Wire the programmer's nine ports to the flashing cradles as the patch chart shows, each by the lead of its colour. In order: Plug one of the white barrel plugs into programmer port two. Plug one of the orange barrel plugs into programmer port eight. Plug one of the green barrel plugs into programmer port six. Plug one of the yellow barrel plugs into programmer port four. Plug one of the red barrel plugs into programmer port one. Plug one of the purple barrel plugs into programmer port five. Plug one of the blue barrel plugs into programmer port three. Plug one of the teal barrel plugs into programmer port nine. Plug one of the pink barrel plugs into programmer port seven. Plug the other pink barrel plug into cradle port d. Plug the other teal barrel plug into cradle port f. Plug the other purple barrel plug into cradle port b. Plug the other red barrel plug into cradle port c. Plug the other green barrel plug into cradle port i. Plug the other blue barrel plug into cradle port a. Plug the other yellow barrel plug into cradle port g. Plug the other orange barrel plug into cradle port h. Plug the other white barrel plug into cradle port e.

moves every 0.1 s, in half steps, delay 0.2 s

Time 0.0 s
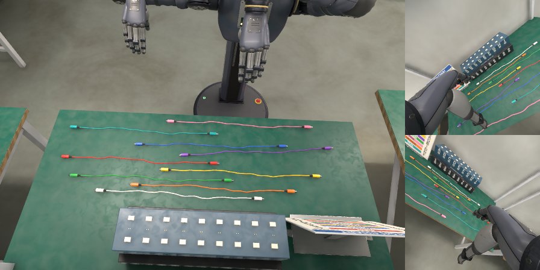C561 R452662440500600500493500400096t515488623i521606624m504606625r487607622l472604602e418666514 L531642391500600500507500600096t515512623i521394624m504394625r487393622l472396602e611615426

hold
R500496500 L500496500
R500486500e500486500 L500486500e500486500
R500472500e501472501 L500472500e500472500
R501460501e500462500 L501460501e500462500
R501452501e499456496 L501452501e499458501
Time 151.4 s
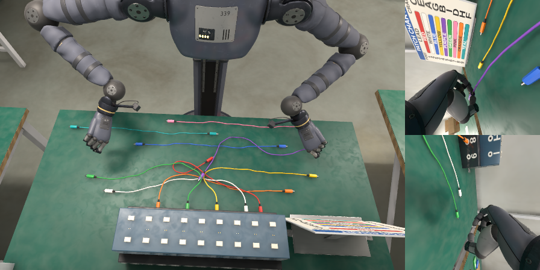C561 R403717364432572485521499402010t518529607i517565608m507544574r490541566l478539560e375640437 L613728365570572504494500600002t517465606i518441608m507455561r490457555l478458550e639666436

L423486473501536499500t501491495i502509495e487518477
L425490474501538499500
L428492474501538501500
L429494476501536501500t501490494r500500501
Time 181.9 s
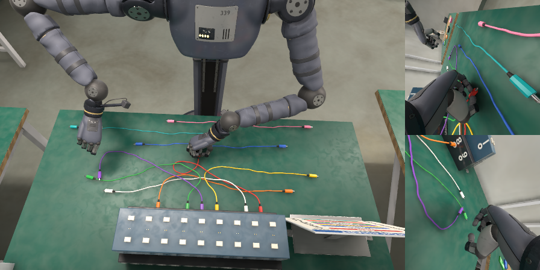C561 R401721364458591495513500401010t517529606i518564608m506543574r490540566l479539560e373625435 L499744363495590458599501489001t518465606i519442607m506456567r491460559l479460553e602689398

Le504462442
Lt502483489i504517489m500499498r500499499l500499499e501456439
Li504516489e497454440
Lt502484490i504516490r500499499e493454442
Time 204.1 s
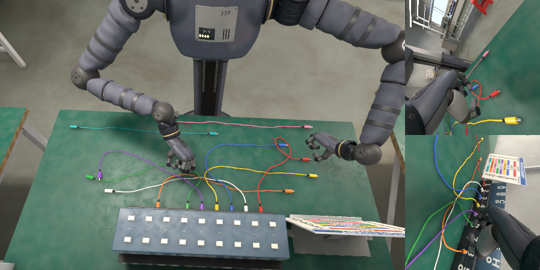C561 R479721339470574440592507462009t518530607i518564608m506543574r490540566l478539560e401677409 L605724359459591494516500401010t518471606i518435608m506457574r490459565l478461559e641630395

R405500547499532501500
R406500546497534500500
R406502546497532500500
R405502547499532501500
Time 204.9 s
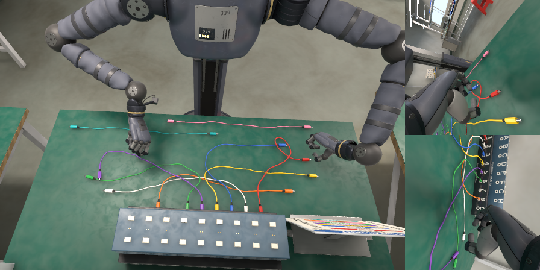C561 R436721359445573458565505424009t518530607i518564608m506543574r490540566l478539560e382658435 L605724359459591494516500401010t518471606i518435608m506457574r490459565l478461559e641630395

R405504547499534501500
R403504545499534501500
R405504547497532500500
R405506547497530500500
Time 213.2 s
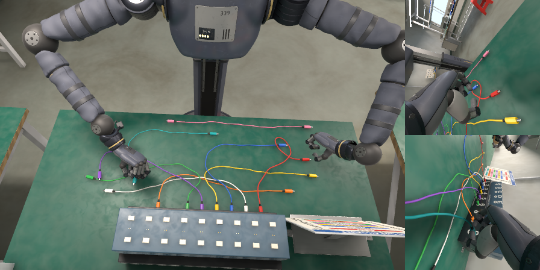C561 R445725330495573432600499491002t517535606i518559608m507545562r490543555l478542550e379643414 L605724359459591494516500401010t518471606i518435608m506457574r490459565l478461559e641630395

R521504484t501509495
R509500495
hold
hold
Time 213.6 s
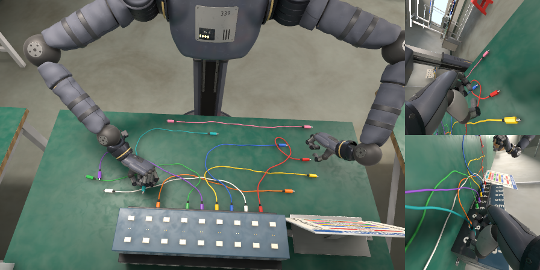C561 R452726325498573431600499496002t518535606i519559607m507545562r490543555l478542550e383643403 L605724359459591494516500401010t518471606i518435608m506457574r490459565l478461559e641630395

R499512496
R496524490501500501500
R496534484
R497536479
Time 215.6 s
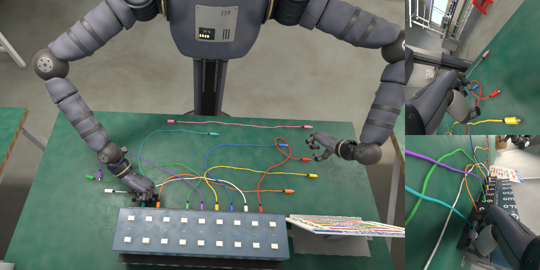C561 R451735313498573432600500496002t518535606i518559608m507545562r490543555l478542550e391647392 L605724359459591494516500401010t518471606i518435608m506457574r490459565l478461559e641630395

Rt502519489i503482488
Rt502521486i504480486
hold
Rt502521486i504479485
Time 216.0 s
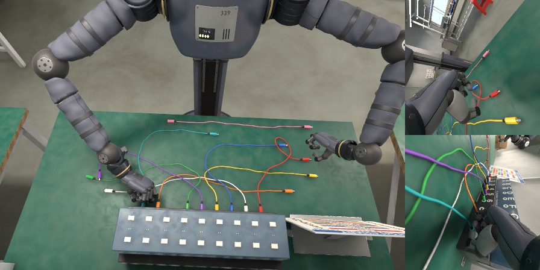C561 R451735313498573432600500496001t518536606i518559608m507545562r490543555l478542550e391647392 L605724359459591494516500401010t518471606i518435608m506457574r490459565l478461559e641630395

hold
hold
R497500494
R498498491
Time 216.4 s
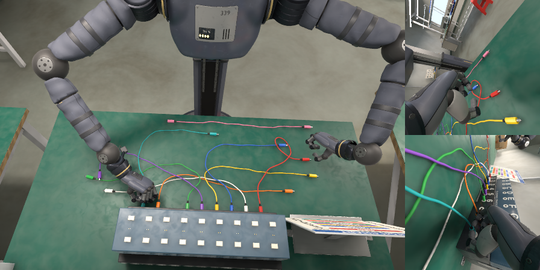C561 R451735313498573432600500496001t518536606i519559608m507545562r490543555l478542550e391647392 L605724359459591494516500401010t518471606i518435608m506457574r490459565l478461559e641630395

R498498489
R496498487
R496500487
R496500484
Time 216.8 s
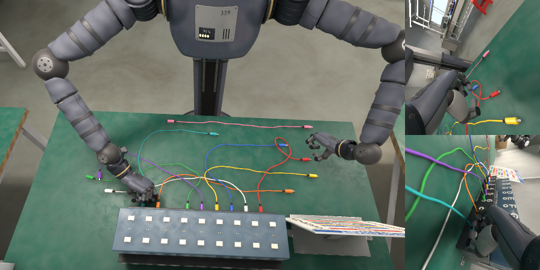C561 R451735313498573432600499496001t518536606i519559608m507545562r490543555l478542550e391647392 L605724359459591493516500401010t518471606i518435608m506457574r490459565l478461559e641630395

R495498483
R497498481
R495498480
R495498480
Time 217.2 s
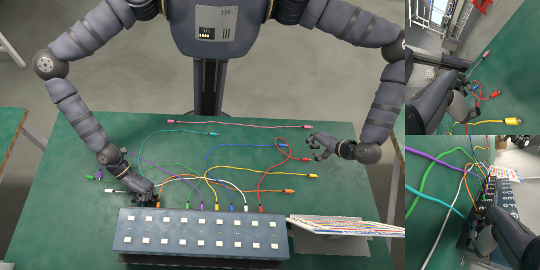C561 R451735312498573432600499496001t518536606i519559608m507545562r490543555l478542550e391647391 L605724359459591493516500401010t518471606i518435608m506457574r490459565l478461559e641630395

R494498479
R495500483
hold
hold
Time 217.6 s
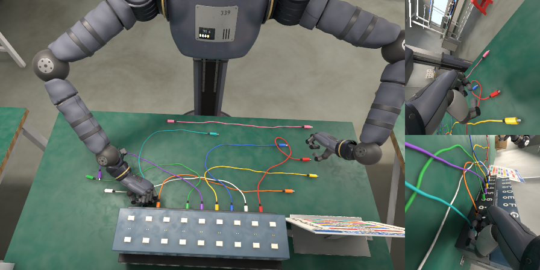C561 R451735311498573432600499496001t519536606i519559608m507545562r490543555l478542550e392646390 L605724359459591493516500401010t518471606i518435608m506457574r490459565l478461559e641630395

R496500490
R497500494
R497500497
hold
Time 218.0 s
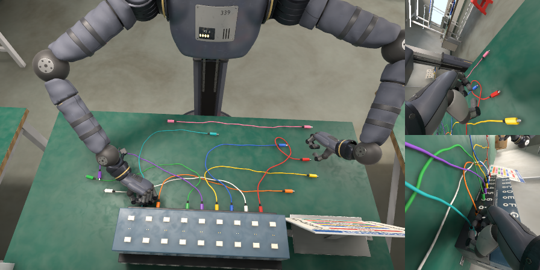C561 R451735311498573432600499496001t519536606i519559608m507545562r490543555l478542550e392647390 L605724359459591493516500401010t518471606i518435608m506457574r490459565l478461559e641630395

hold
L500482503
L500460503
L500440506
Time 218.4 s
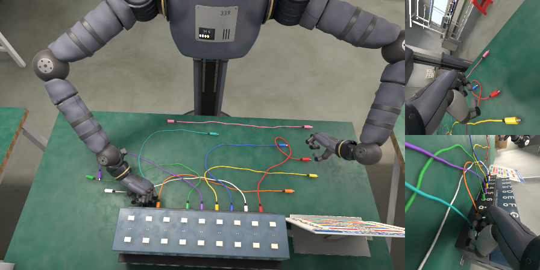C561 R451735311498573432600499496001t519536606i519559608m507545562r490543555l478542550e391647391 L605723359459591494516500401010t518471606i518435608m506457574r490459565l478461559e641630395

L500430508
L500426508
L501426507
L500428508
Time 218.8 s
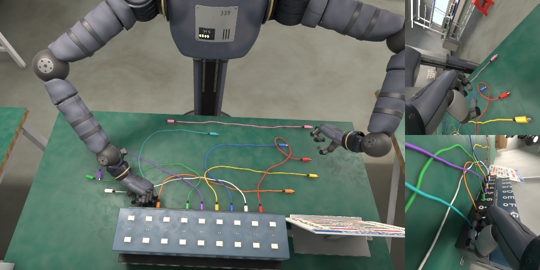C561 R451735311498573432600499496001t519536606i519559608m507545562r490543555l478542550e391647391 L605710360459591493516500401010t518471606i518435608m506457574r490459565l478461559e644626401

L500430508
L500444506
L500460503
L499480501
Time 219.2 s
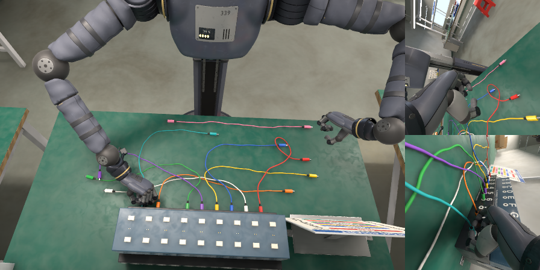C561 R451735311498573432600499496001t519536606i519559608m507545562r490543555l478542550e391647391 L606695362459591493516500401010t518471606i518435608m506457574r490459565l478461559e647622408

hold
hold
hold
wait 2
L499502499
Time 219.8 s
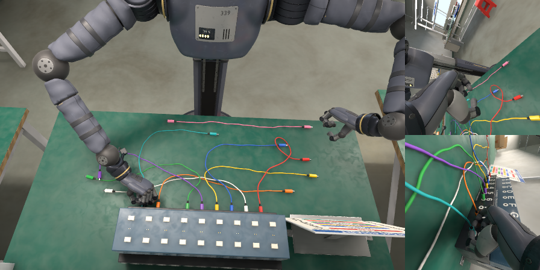C561 R451735311498573432600499496001t519536606i519559608m507545562r490543555l478542550e391647391 L605691363459591494516500401010t518471606i518435608m506457574r490459565l478461559e648622410

L493502495499498501500
Rt500521486 L488504492496496504500
L479508489493496507500
L474510486491494508500
L465512483490492509500
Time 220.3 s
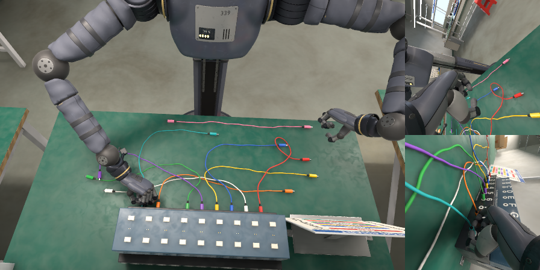C561 R451735311498573432600499496001t519536606i519559608m507545562r490543555l478542550e391647391 L604692362458590491518498402010t518471606i518435608m506457574r490459565l478461559e648622410

L458512478488490511500
L453512475488490514500e496512496
Re503490492 L447512472485488516500e500518497
L445510469484484518500e499522501
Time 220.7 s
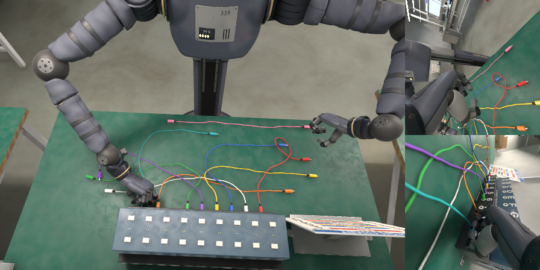C561 R451735311498573432600499496001t518536606i519559608m507545562r490543555l478542550e391647391 L595694357452586481524492403010t518471606i518435608m506457574r490459565l478461559e648623409

L442508466485480519500e500518503
L438506465484478521500e497520497
L437502460482476522500e499520501
L438500459481472523500e498526504
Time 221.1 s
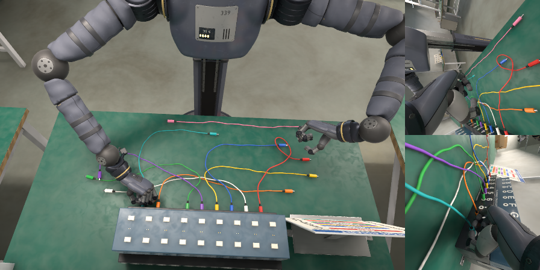C561 R451735311498573432600499496001t518536606i519559608m507545562r490543555l478542550e392646390 L583696350445576466537486408010t518471606i518435608m506457574r490459565l478461559e647627408

L442496458482470525500e498524504
L448492455485466525500e500526508
L453490451485462525500e498526507
L460488453485460525500e500526511
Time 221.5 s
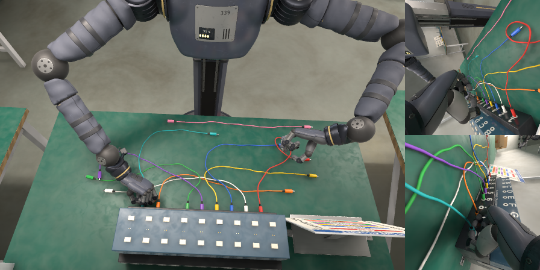C561 R451735311498573432600499496001t518536606i519559608m507545562r490543555l478542550e392646390 L570695340443561445558483420010t518471606i518435608m506457574r490459565l478461559e647632408

L471486453486458523500e501526516
L485486454489454524500e499532520
L496486455491452522500e499532523
L507488458493450520500e499528523
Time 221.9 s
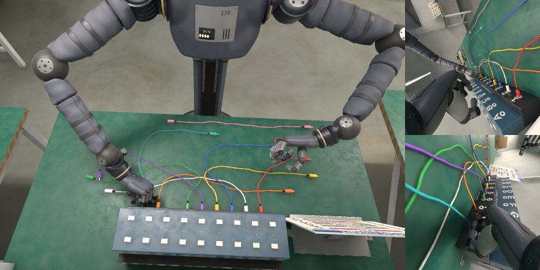C561 R451735311498573432600499496001t518536606i519559608m507545562r490543555l478542550e392646390 L563692329454545424581488443010t518471606i518435608m506457574r490459565l478461559e646637410

L517492463495450518500e498528521
Ri504478484 L522496471498450518500e499528525
L528502480501450516500
L537506487504450516500
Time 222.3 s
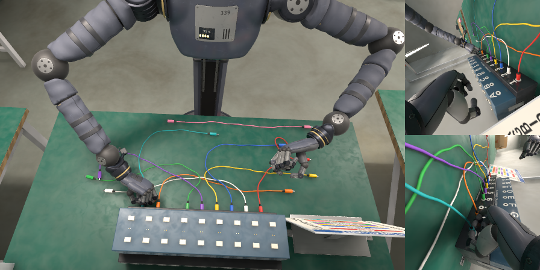C561 R451735311498573432600499496001t518536606i519559608m507545562r490543555l478542550e392646390 L566689320478537410597499476010t518471606i518435608m506457574r490459565l478461559e646644415

L546512493507452513500
L547518503508454512500e497526535
L537522517509460510500e494530538
L529528528514464509500e493530539
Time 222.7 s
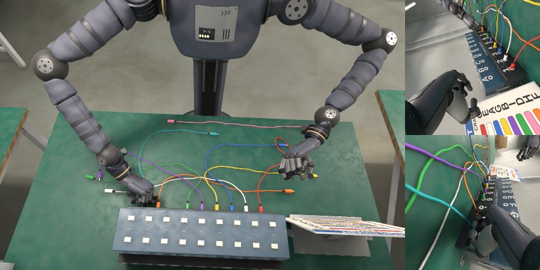C561 R451735311498573432600499496001t518536606i519559608m507545562r490543555l478542550e392646390 L576691318508540409599510513010t518471606i518435608m506457574r490459565l478461559e646649421

L525530534517468509500e493526539
L527532538517470509500e491524541
L529532541517472506500e493520542
L531530542518472505500e493514539
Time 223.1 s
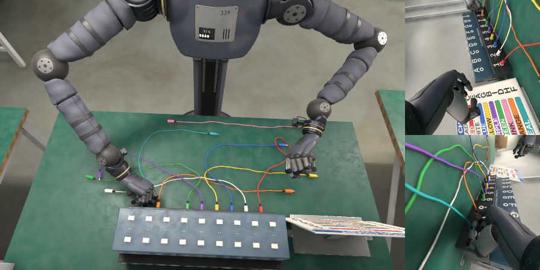C561 R451735311498573432600499496001t518536606i519559608m507545562r490543555l478542550e392646390 L583698325527551418591515539010t518471606i518435608m506457574r490459565l478461559e644655429

L529530544520474504500e494512538
L529528544518476502500e494508535
L528524542517480501500e496504534
L525522539516482499500e494504532
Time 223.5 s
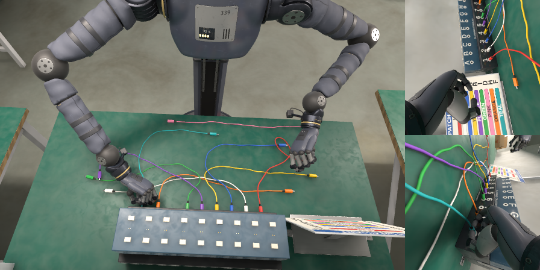C561 R451735311498573432600499496001t518536606i519559608m507545562r490543555l478542550e392646390 L590705335539562432581512557010t518471606i518435608m506457574r490459565l478461559e643658438

L522520536513484499500e494504529
L520516533513486499500e496502525
L517514530511488500500
L513510523510490499500
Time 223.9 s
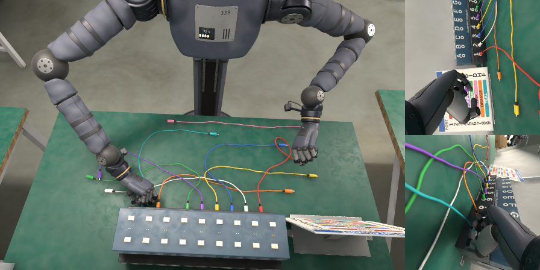C561 R451735311498573432600499496001t518536606i519559608m507545562r490543555l478542550e392646390 L596709344547569445573505568010t518471606i518435608m506457574r490459565l478461559e642658445

L511508517507492499500e498500510
L507506510504496499500e495504510
hold
Rt500520487i504478483
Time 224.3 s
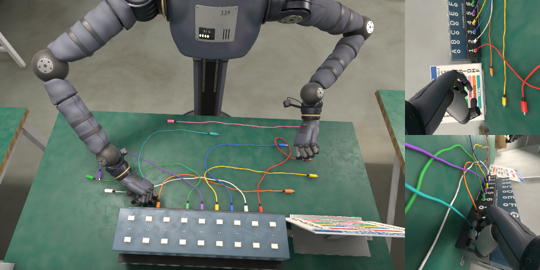C561 R451735311498573432600499496001t518536606i519559608m507545562r490543555l478542550e392646390 L599712349551572452568501573010t518471606i518435608m506457574r490459565l478461559e642658448

hold
hold
R500500500
hold
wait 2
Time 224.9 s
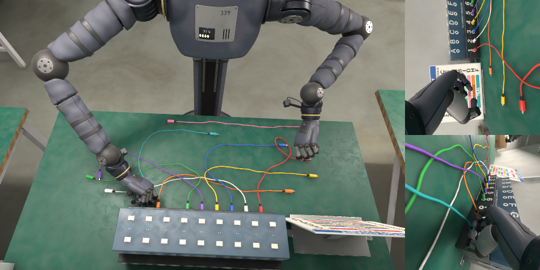C561 R451735311497573432600499496001t518536606i519559608m507545562r490543555l478542550e392646390 L599712349551572453568500573010t518471606i518435608m506457574r490459565l478461559e641658449

Rt499513493i502486491
R500500497t500502499i500497499
R499500496t500499500i499501500
Rt501497500i499503500
Rt500496501i499504500
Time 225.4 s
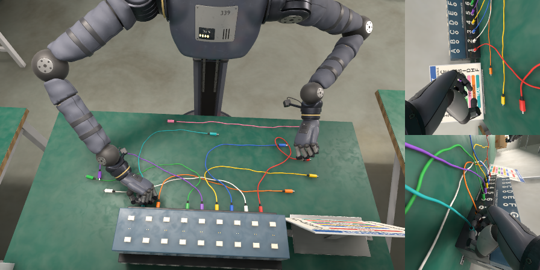C561 R451735311497573432600499496001t517536606i520559608m507545562r490543555l478542550e392646390 L599712349551572453568500573010t518471606i518435608m506457574r490459565l478461559e641658449

Rt500495500i500504500 L500500500
Ri499503500m500499503r500499502l500499501
Rm500499506r500498506l501497503
Rr500499504l500498504
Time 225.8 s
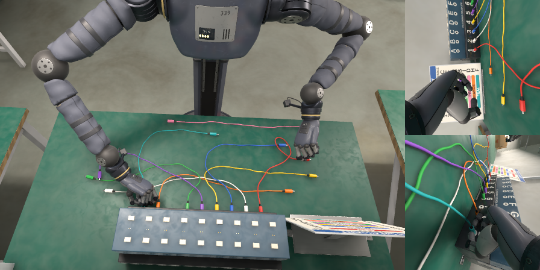C561 R450735311497573432600500496007t518532607i519563608m507545562r490543555l478542550e392646390 L599712349551572453568500573010t518471606i518435608m506457574r490459565l478461559e641658449

Rm500500506r500497504l501498506
Rm500500506r500499505
Rl501500504
R500496503m500500503r500501503l500500502
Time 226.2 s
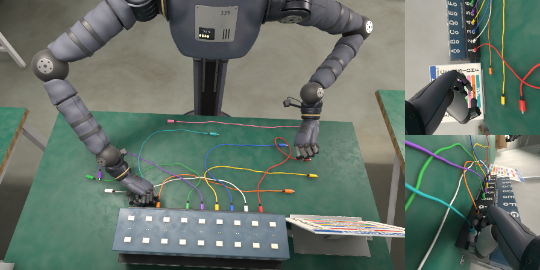C561 R450735311497573432600500496009t518530606i518564608m507544569r490541560l478539555e392646390 L599712349551572453568500573010t518471606i518435608m506457574r490459565l478461559e641658449

R501490507r500500502l500500502
R500480511
R499470520
R496464531500504500500
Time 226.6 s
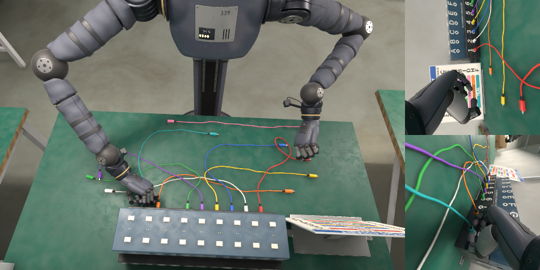C561 R450734311497573432600500496009t518530606i518564608m507544574r490540565l479539559e391645391 L599712349551572453568500573010t518471606i518435608m506457574r490459565l478461559e641658449

R490462542501512501500
R481466550501522501500
R472472553500528500500
R464480549500532500500e476528590
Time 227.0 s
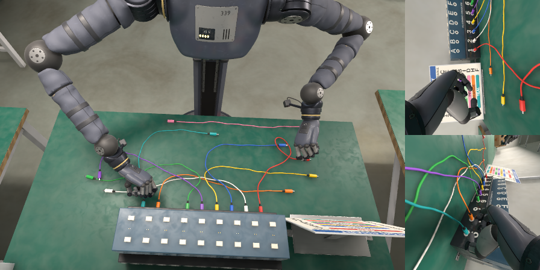C561 R449727317494573432600500492009t518530606i518564608m507544574r490540566l479539560e386643398 L599712349551572453568500573010t518471606i518435608m506457574r490459565l478461559e641658449

R460484545500536500500e485522579
R459488541499536501500 L504502504500498500500
R459494538499536501500 L512506519500492500500
R459494535497536500500 L518510538500486500500
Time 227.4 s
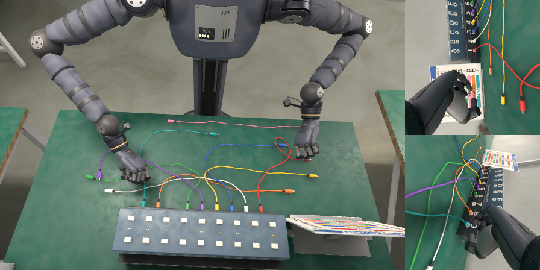C561 R442722328479574436595500469009t518530606i518564608m507544574r490540566l479539560e380649417 L599712349551572453568500573010t518471606i518435608m506457574r490459565l478461559e641658449

R459496535497536500500 L523514555500480500500
R457496536499536501500 L531518566500472500500
R459496535500538503500 L535520574501468499500
R459496535500538503500 L536520575501464499500
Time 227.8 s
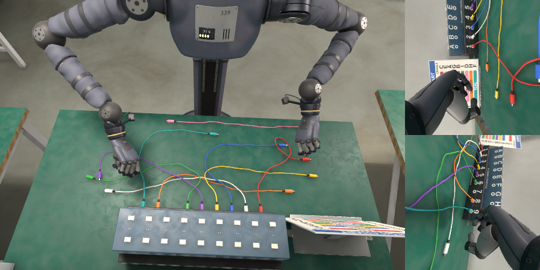C561 R432721336462573443583500445009t518530606i518564608m507544574r490540566l479539560e379650428 L603714357555572458561500579010t518471606i518435608m506457574r490459565l478461559e638659458

R459496535500536500500 L537520572499462499500
R459496535500536500500 L535520571499464499500e437510577
R457496536499536501500 L535522574501464499500e440502568
R456496538500536503500 L535524574501464499500e436500564
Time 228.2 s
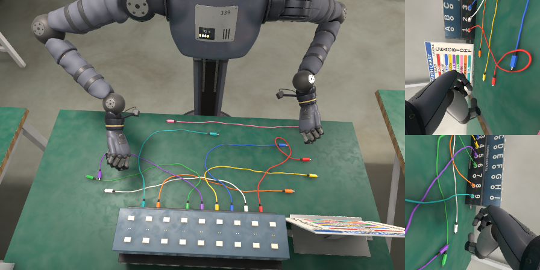C561 R422720344448573455565500424009t518530606i518564608m507544574r490540566l479539560e378648432 L611718373564572473539500592010t518471606i518435608m506457574r490459565l478461559e626663477

R456492538501536501500 L534524569500468500500e438496557
R456492541500534500500 L530522562500474500500e448492547
R459492541499532501500 L522518548501482499500e462494532
R463492537500528503500 L514514530501488499500e475496520
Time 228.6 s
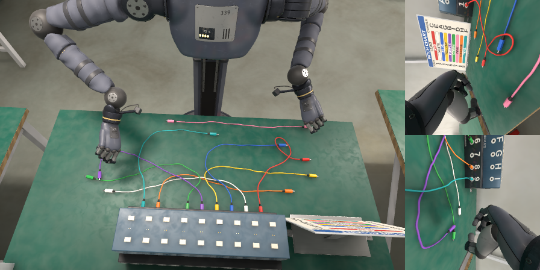C561 R412719353437572471543500410009t518530606i518564608m507544574r490540566l479539560e377645434 L618723389568572490514500599010t518471606i518435608m506457574r490459565l478461559e613662490

R472492529501520501500 L508506514
R481494520501514501500 L503502503500498500500
hold
hold
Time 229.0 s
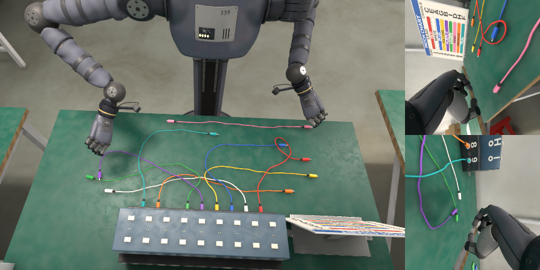C561 R404717361433572483524500403009t518530606i518564608m507544574r490540566l479539560e375640436 L621726397569572497505500600010t518471606i518435608m506457574r490459565l478461559e607661495

R500500500
hold
L497504500
L490518501
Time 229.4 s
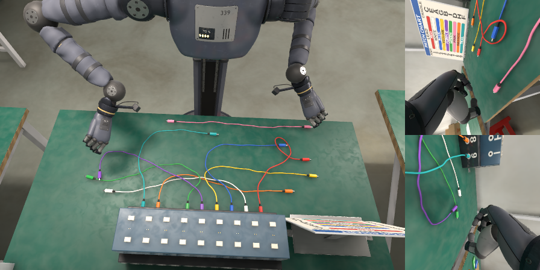C561 R403716363432571486521500402009t518530606i518564608m507544574r490540566l479539560e375639436 L622726397569572497504500600010t518471606i518435608m506457574r490459565l478461559e607661495

L483534502
L481546503
L484550504
L490544501
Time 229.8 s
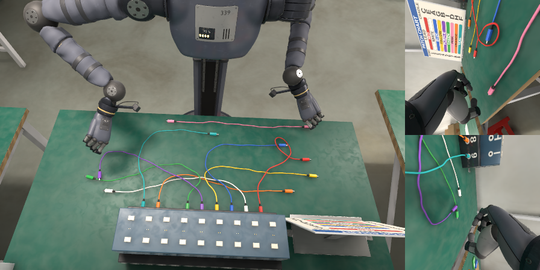C561 R403716363432571486521500402009t518530606i518564608m507544574r490540566l479539560e375639436 L619731397569572497504500600010t518471606i518435608m506457574r490459565l478461559e604664495

L494536500e489516494
L497532500e495512494
L500530500
L500522500
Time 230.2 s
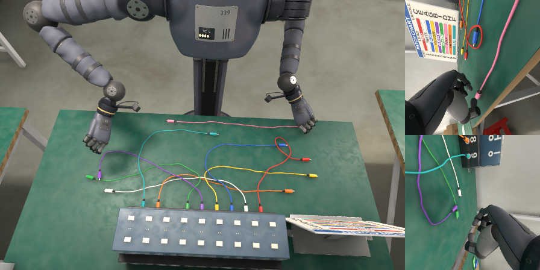C561 R403716363432571486521500402009t518530606i518564608m507544574r490540566l479539560e375639436 L617740397570572497504500600010t518471606i518435608m506457574r490459565l478461559e599669494

L499514501
hold
L500504500
Lt500500501
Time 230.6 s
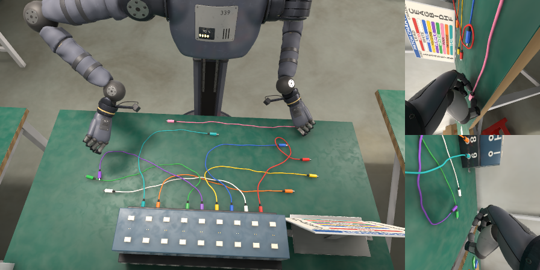C561 R403716363432571486521500402009t518530606i518564608m507544574r490540566l479539560e375639436 L617744397570572497504500600010t517471606i518435607m506457574r490459565l478461559e598671493

hold
Lt500495501i500504501
L501508501
L501512501i501505500
L501516504i501505500
hold
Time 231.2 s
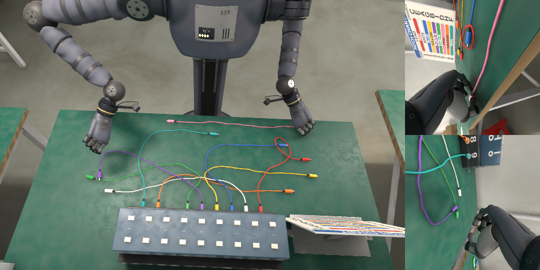C561 R403717363432572486521500402009t518530606i518564608m507544574r490540566l479539560e375639436 L617744397570572496505500600005t517467607i518437608m506457574r490459565l478461559e597671493

Lt501498500
L501518507t501498500i500505500
L501518507t501498500
Lt501503500
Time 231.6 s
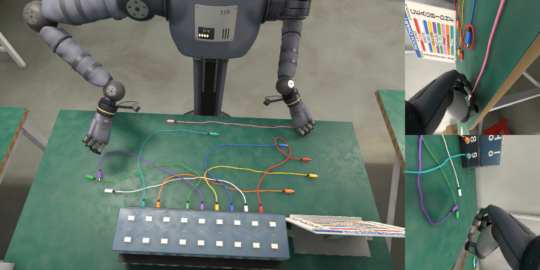C561 R402717363432572486521500402009t518530606i518564608m507544574r490540566l479539560e375639436 L617744396570572496505501600003t516465606i518439607m506457574r490459565l478461559e597672493

Lt502497498i501505498
Lt503488493i503513493m500500497r500500498l501499498
Lt504480488i504519489r500500497
Lt504480488i504519489m500500497l501499497
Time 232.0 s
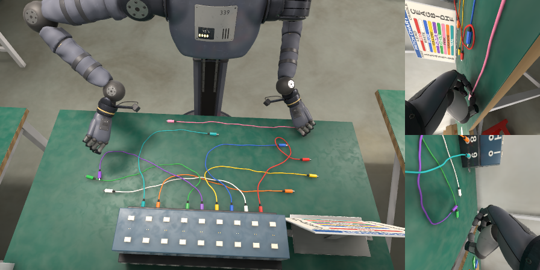C561 R402717363432572486521500402009t518530606i518564608m507544574r490540566l479539560e375639436 L617744396570572496505501600002t517465605i518440607m507457574r490459565l478461559e597672493

Lm500500497r500500497
Li504520489m500500497r500500497l500500498
Lm500500497l500500498
Lm500500497r500499497l500500498
